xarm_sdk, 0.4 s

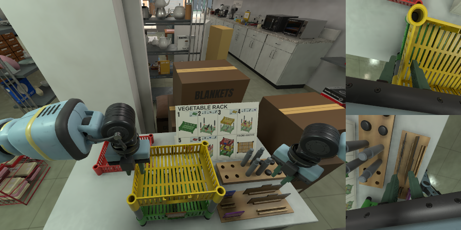R 343 -422 165, 0 0 -100, -90 -43 0, 22. L 397 80 234, -1 0 -100, -4 -100 0, 32. Base. Head -7 40. Camera 157 -11 657, 76 -10 -64, -13 -99 0
right.set_servo_cartesian([342.8, -421.9, 165.4, -179.9, 0.2, -64.5])
right.set_gripper_position(168)
left.set_servo_cartesian([397.4, 79.7, 234.3, 179.9, 0.6, -2.4])
left.set_gripper_position(245)
base.move(0.0, 0.0, 0.0)
head.move(-7.3, 39.9)

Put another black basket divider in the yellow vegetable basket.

right.set_servo_cartesian([327.2, -403.1, 132.4, -179.9, -0.2, -81.7])
left.set_servo_cartesian([403.4, 110.6, 274.3, 179.9, 0.4, 7.9])
